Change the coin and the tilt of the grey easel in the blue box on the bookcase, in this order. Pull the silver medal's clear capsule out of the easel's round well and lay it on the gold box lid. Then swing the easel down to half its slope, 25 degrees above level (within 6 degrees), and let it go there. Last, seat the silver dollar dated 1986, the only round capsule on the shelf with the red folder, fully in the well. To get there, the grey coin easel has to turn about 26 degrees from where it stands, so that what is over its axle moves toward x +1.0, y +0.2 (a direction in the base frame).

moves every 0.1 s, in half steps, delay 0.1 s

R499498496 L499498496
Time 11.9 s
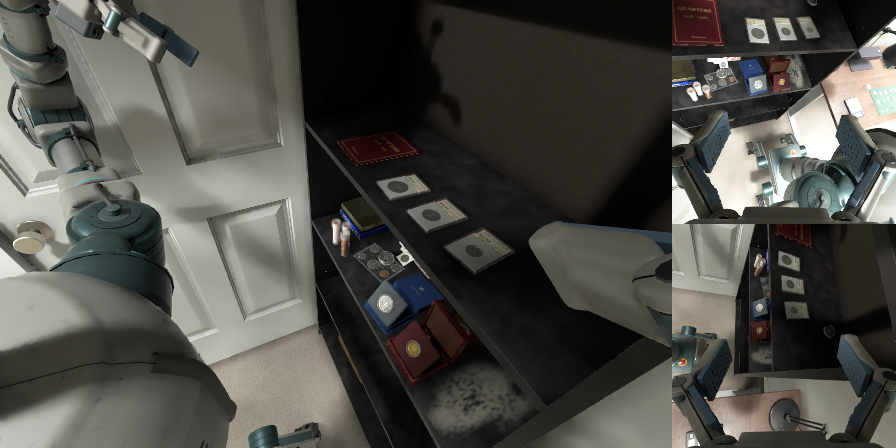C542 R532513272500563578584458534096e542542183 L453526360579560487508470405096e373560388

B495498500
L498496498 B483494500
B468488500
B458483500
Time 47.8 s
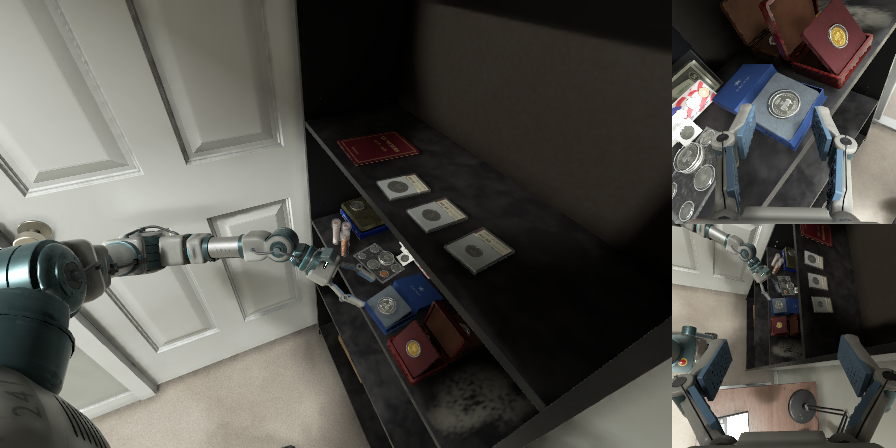C542 R511513254500563578584458534096e522542165 L520651359586543471456531416061e392630370

L517484519480494523500
L517482519480492525500
L516482516480490525500
L514486514482486526500
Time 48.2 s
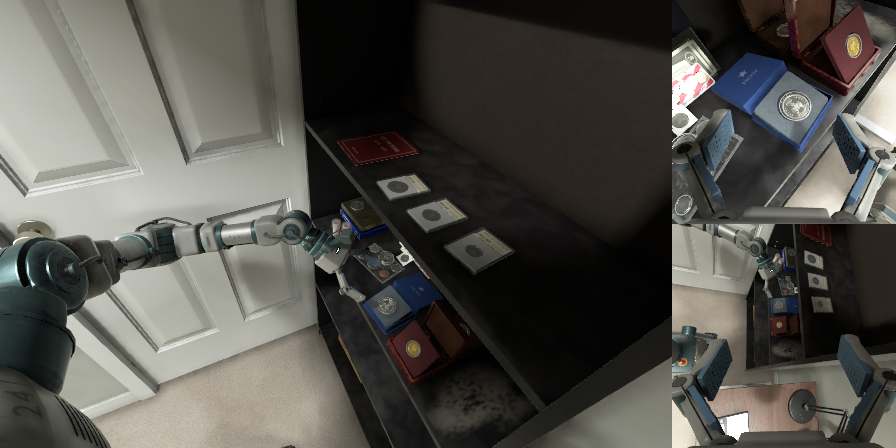C542 R511513254500563578584458534096e521542165 L524648363579553469457511410091e400628374

L512488512484484526500
L511492508484484526500
L509496507486482526500
L510502503488480525500
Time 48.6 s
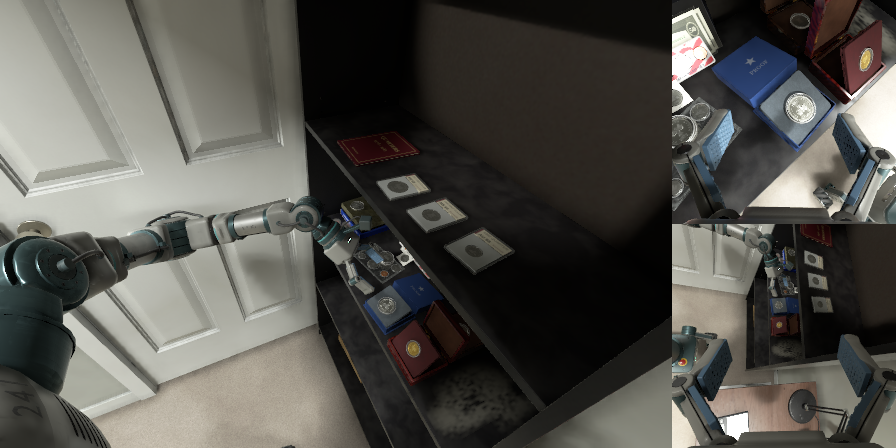C542 R511513254500563578584458534096e521542165 L526646366571564470468491406091e408625376

L510504501491478523500
L510508497493476523500
L509512493495474523500
L509514491497474522500
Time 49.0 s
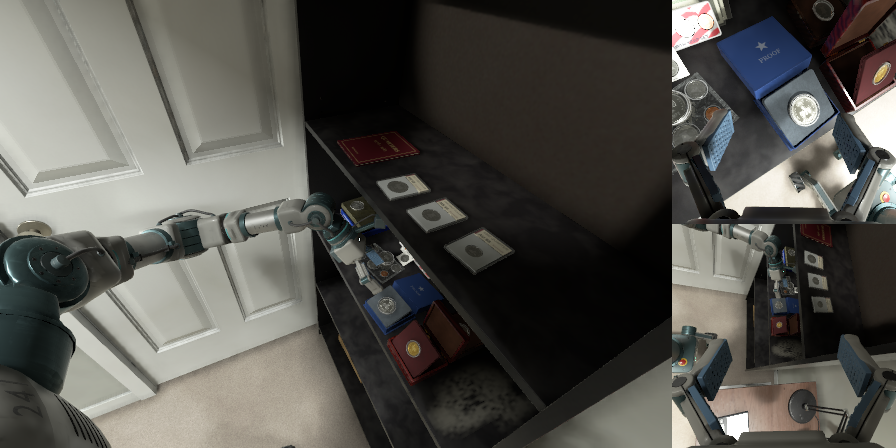C542 R511513254500563578584458534096e521542165 L529648367563575477488481403091e415624377

L512516490499472520500
L512520488501472518500
L512520486504472517500
L513516484508470515500
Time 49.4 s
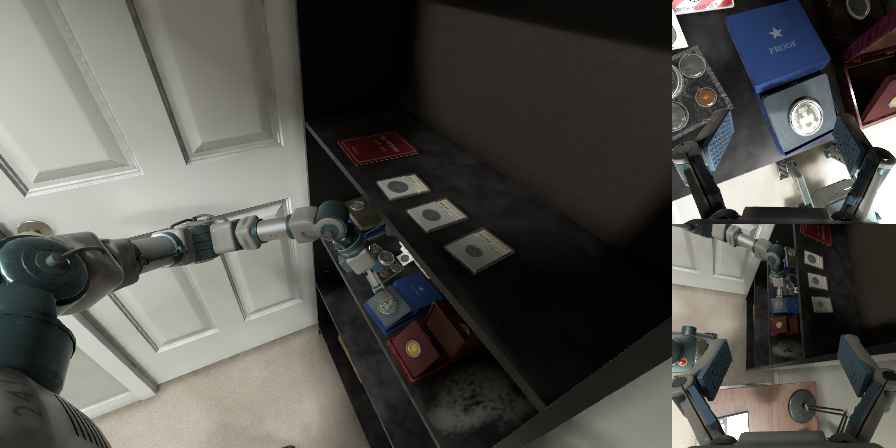C542 R511513254500563578584458534096e521542165 L532653365554583490512480403091e423626374

L513512482510470514500
L513508480512470512500
L513504478513472508500
L511498479513474506500
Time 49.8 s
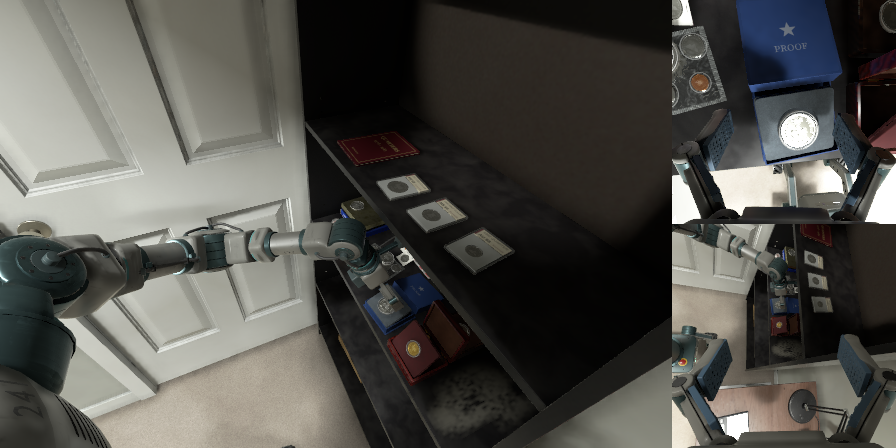C542 R511513254500563578584458534096e521542165 L535656361546588508535490407091e431628370

L509494483514478504500
L506494489510484501500
L503496492506490501500
L501496496
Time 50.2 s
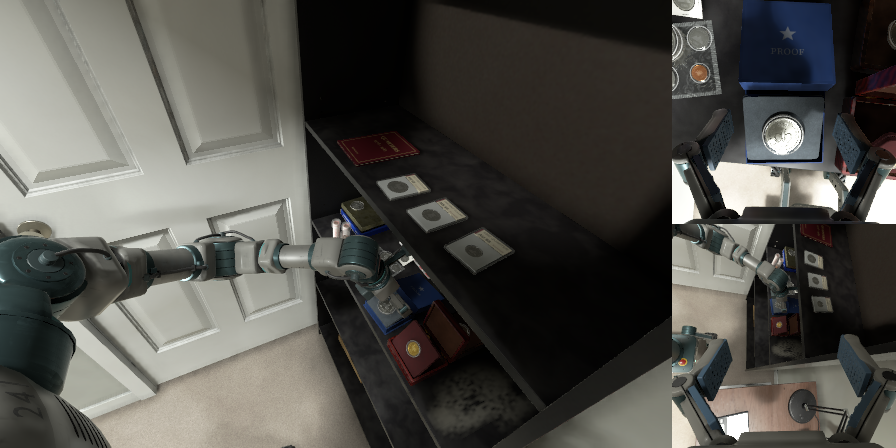C542 R512514254500563578584458534096e521542165 L537655358542588522549499413091e438629366

hold
hold
L498496500
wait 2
L498498500
L498498502
hold
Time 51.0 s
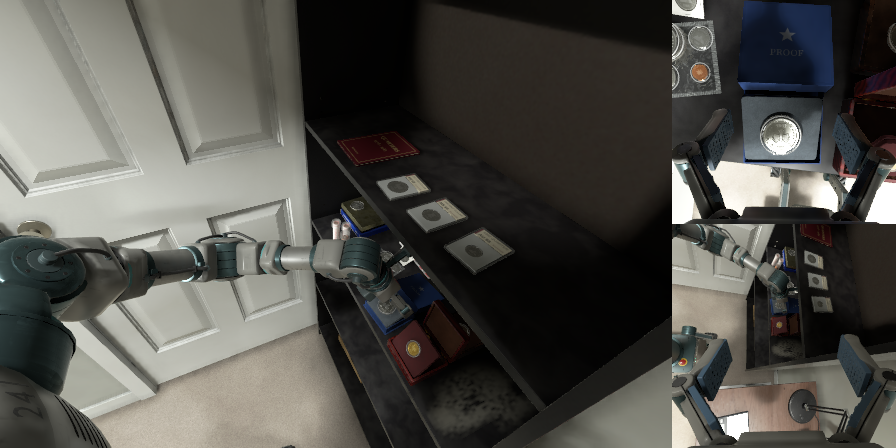C542 R512514254500563578584458534096e521542165 L537655357541588523549500413091e439629365

L498498500
hold
hold
L504510503497498506500
L509522507494498511500
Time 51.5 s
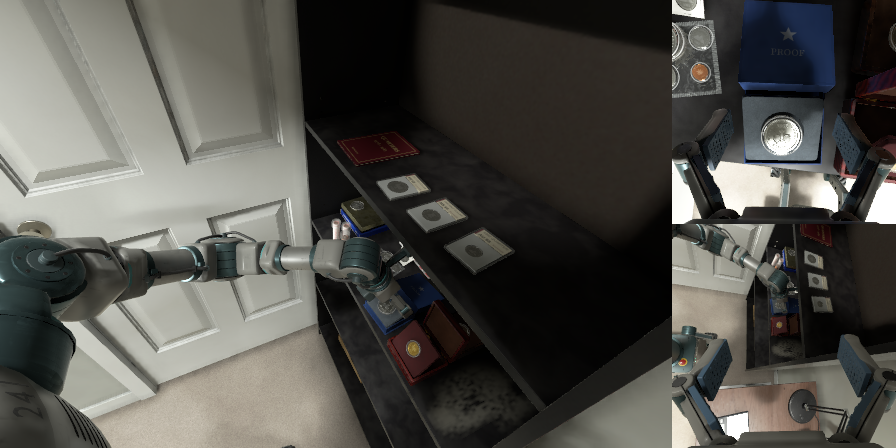C542 R512513254500563578584458534096e521542165 L537656358541588523550500413091e439629365

L509522507495498509500
L505516505
L500508500
L498500500500500500500
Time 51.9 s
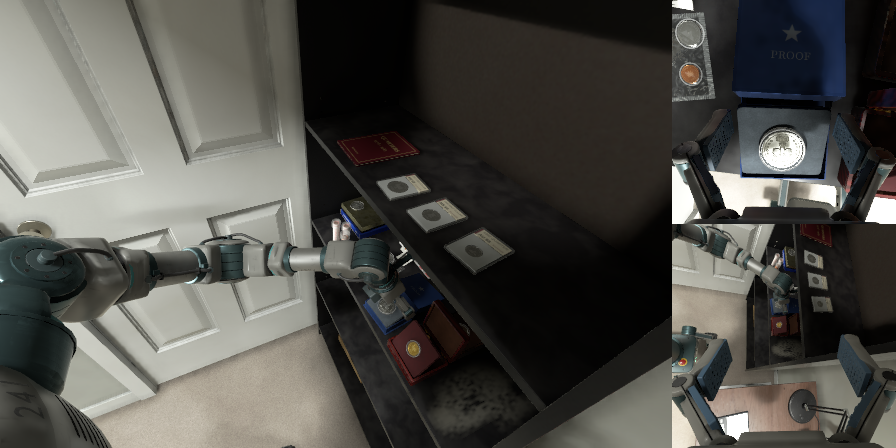C542 R512514254500563578584458534096e521542165 L539661359536591521551500414091e442629363

hold
hold
L498496500500500500489
hold
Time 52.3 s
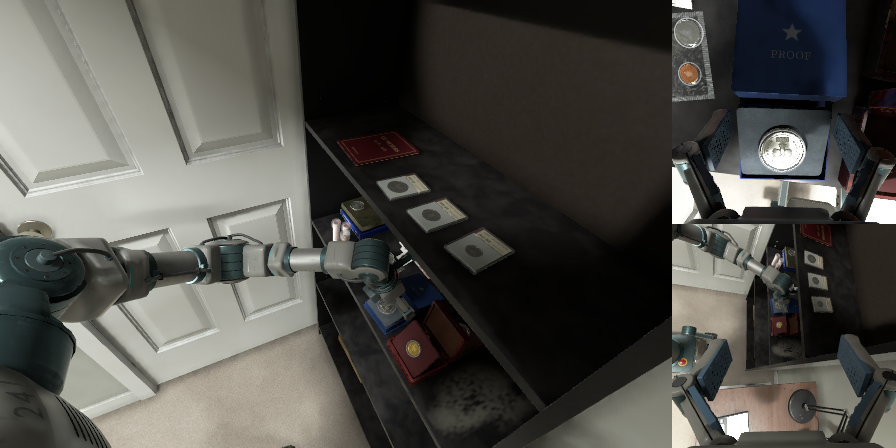C542 R512514254500563578584458534096e521542165 L539661359535591521551500414091e442629363

hold
hold
hold
L498498500500500500495
hold
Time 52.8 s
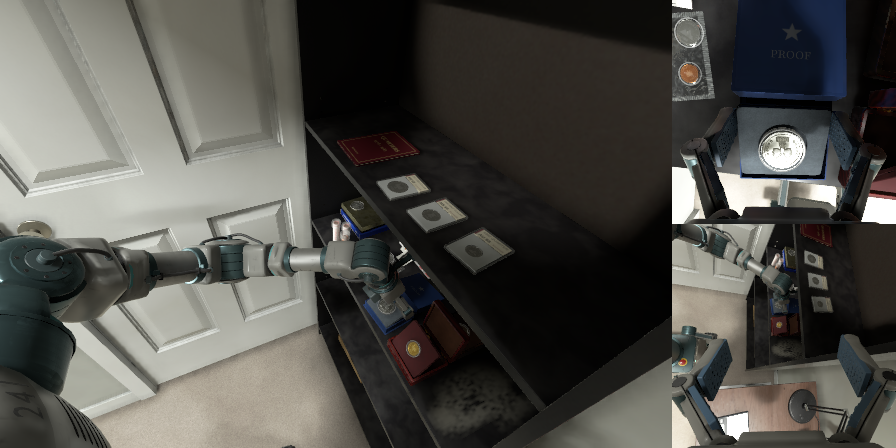C542 R512514254500563578584458534096e521542165 L539661359535591521551500414083e443629363

L498496500503500496500
L498494500505500493500
L498492500508502489500
L496490497508502485500
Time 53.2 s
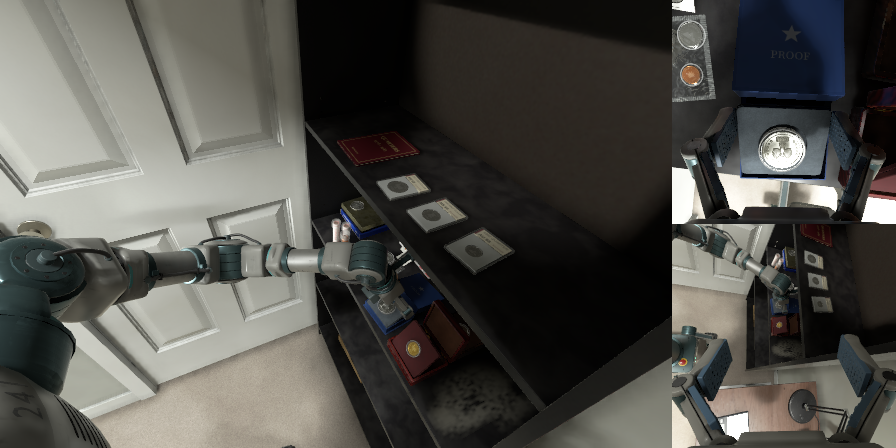C542 R511513254500563578584458534096e521542165 L539660359538589523550500414083e442630364

L494488497511502483500
L494488497511502481500
L496488497508502485500
L497490495508502489500
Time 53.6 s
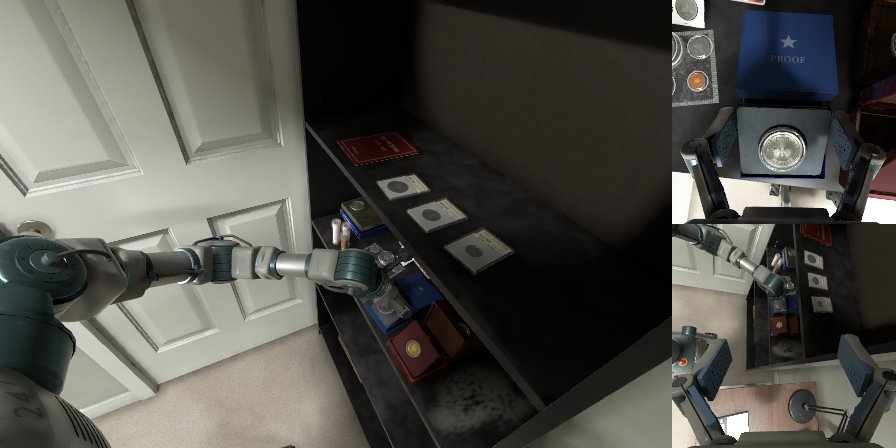C542 R512514254500563578584458534096e521542165 L539658359550582528549500413083e436631365

hold
hold
hold
L498498500500500500510
L498496500500500498507
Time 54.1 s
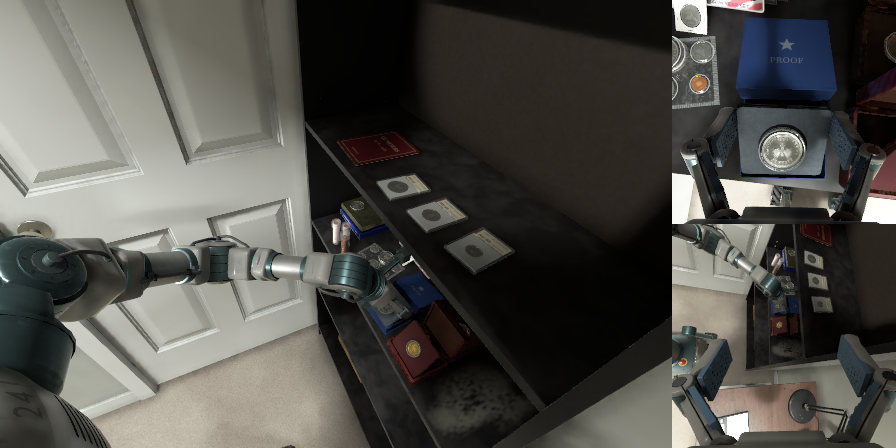C542 R512513254500563578584458534096e521542165 L539658358553579530549500413083e434632365

L498496500
L498496500500500500500
hold
hold
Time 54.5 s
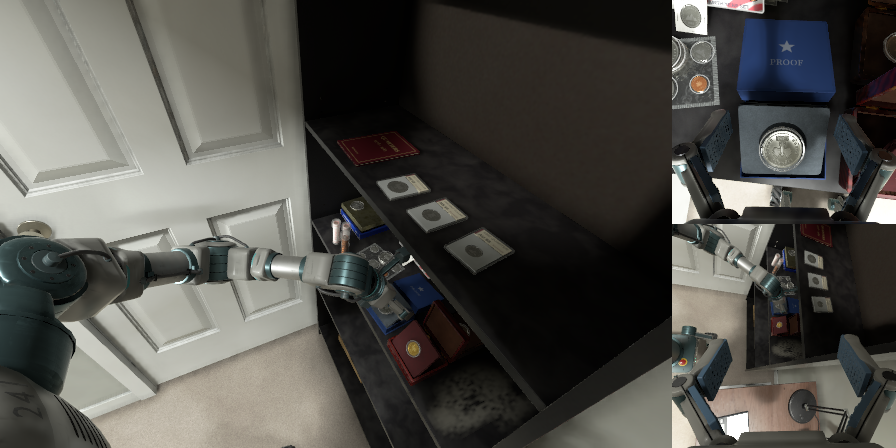C542 R511513254500563578584458534096e521542165 L538658358553579530549500413093e434632365

L494488497
L485474494
L481466491
L483468491
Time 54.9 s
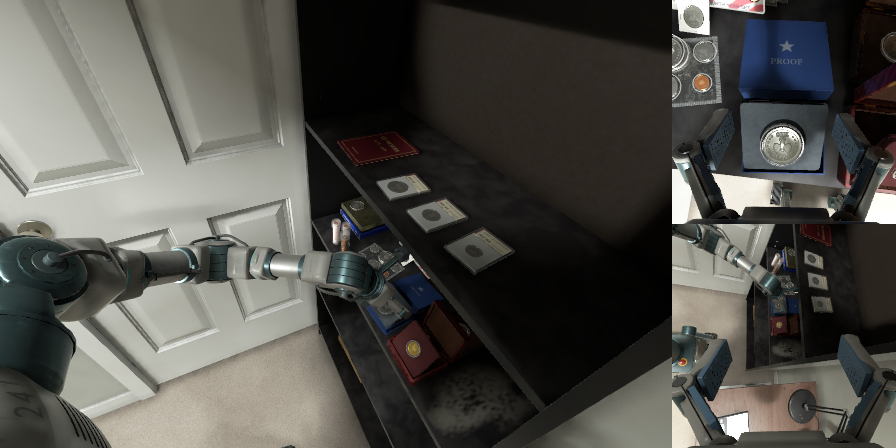C542 R512514254500563578584458534096e521542165 L537655358553579530549500413090e434632366

L491476495
hold
L498496500
hold
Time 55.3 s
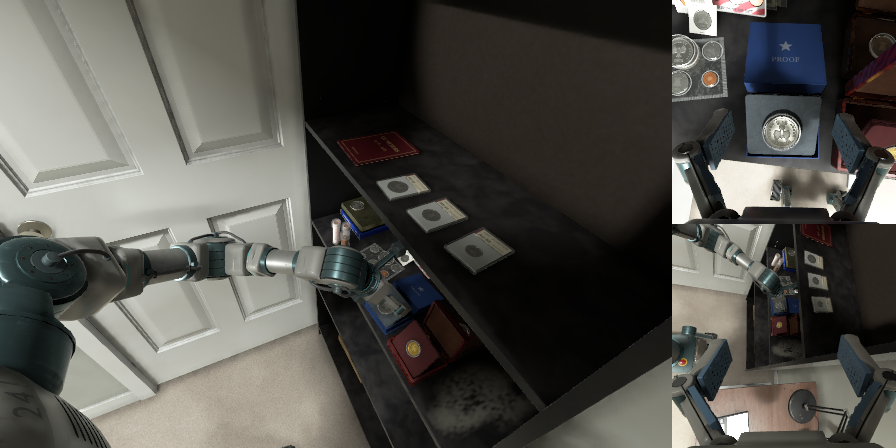C542 R512514254500563578584458534096e521542165 L535651356553579530549500413090e433631367

hold
L496496499505508497467
L496496499507518495500
L494496499509526493500
L492496499509532491500
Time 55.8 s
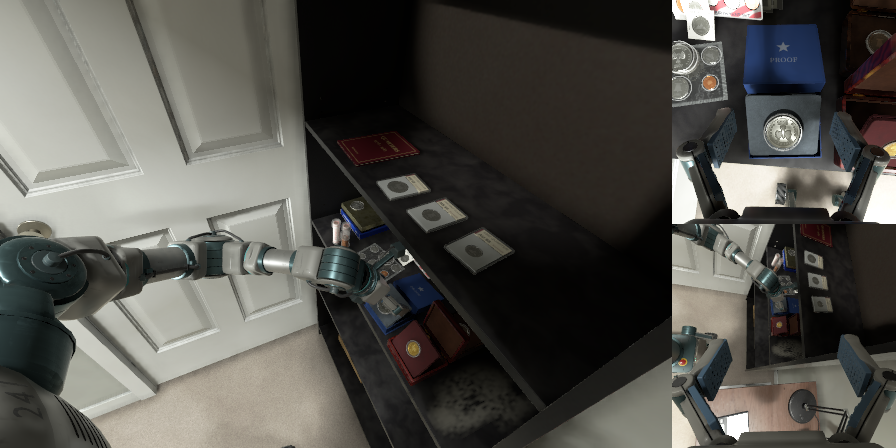C542 R512514254500563578584458534096e521542165 L535651356556578529543502410080e431630368

L492496497510534489500
L492494497512534488500
L492498497512536490500
L494498497512536490500
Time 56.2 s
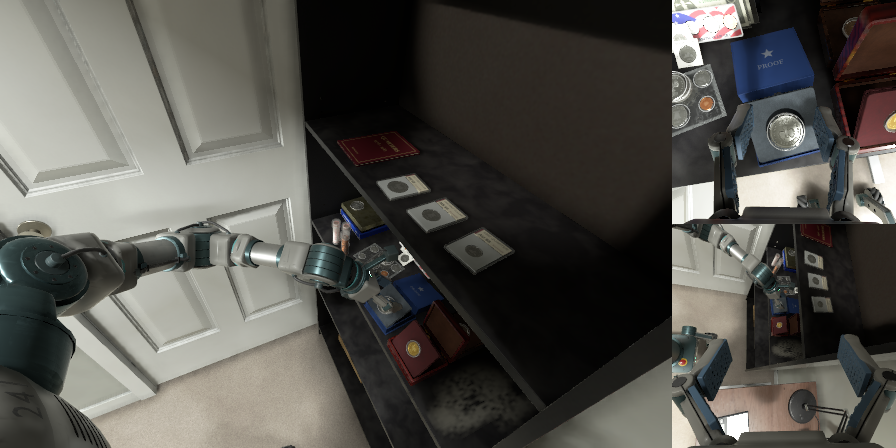C542 R511513254500563578584458534096e521542165 L534651356568571519520507402057e423627373

L494498497512534490500
L492498497512534490500
L492496497512534490500
L494498497510534489500
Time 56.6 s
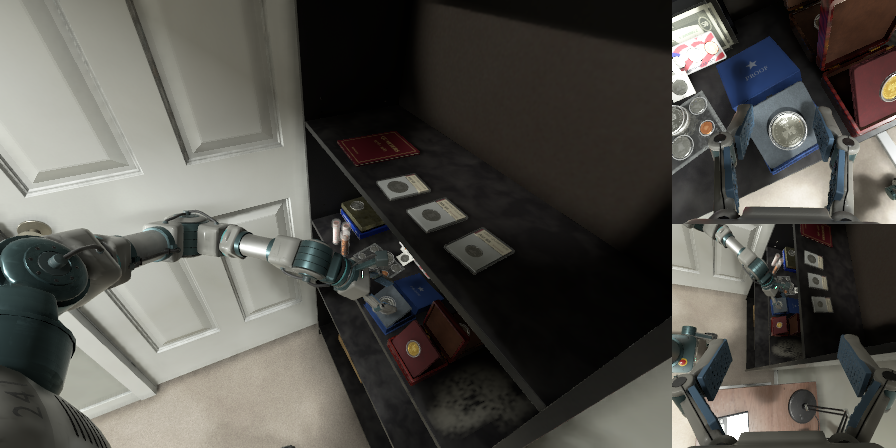C542 R512514254500563578584458534096e521542165 L533651356576565506495516401057e415623378

L495500495510534489500
L495500495512534490500
L495498495512534490500
L495498495512534490500
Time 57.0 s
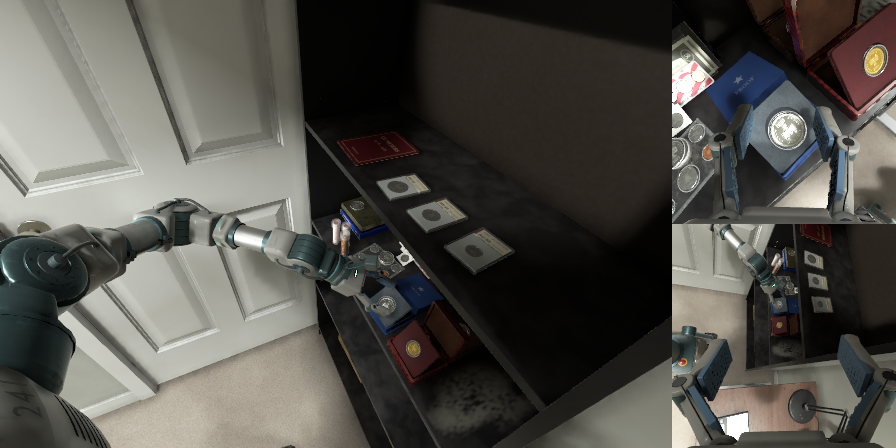C542 R511514254500563578584458534096e521542165 L532652355580559491471525408057e410617381

L494502497511534492500
L495502495511534492500
L495500495509530491500
L494500497509524491500
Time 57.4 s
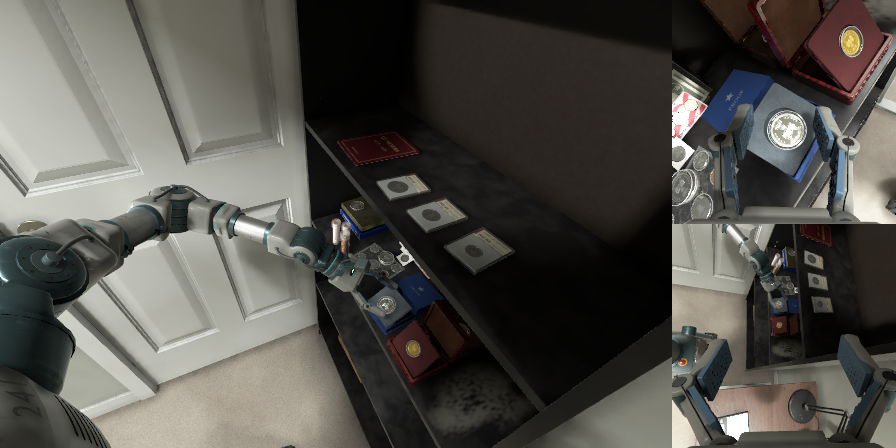C542 R511513254500563578584458534096e521542165 L531653354579555474450535421057e410610385

L496498497507518493500
L499498496505512497500
L499498496502508498500
hold
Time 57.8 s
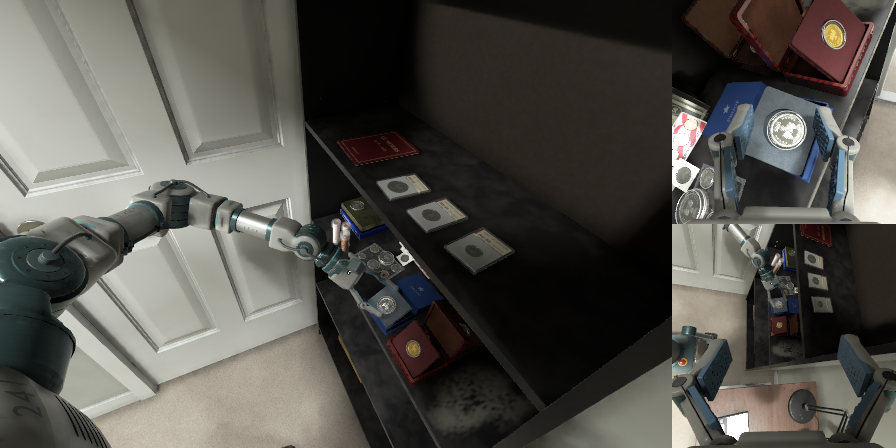C542 R511513254500563578584458534096e521542165 L531653354578553466441541430057e410608386

L498496498
hold
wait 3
L499498496
hold
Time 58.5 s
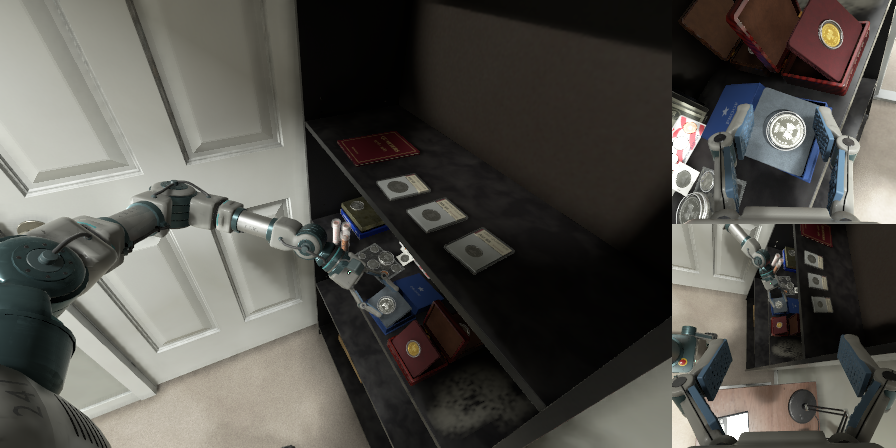C542 R511513254500563578584458534096e521542165 L531653354577553464440541431057e410608386

hold
hold
L504504503
L507512507502502502500
L507512505
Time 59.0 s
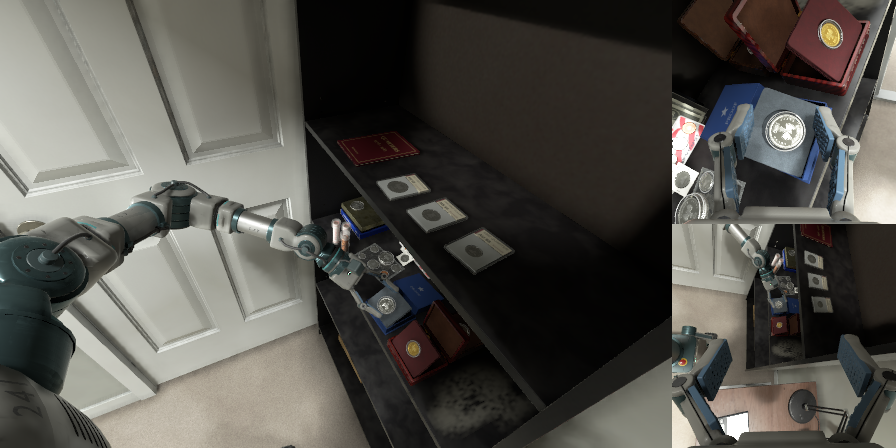C542 R511513254500563578584458534096e521542165 L531654354577553464440541431057e411608385

L505508505
L504504503
hold
L502496500
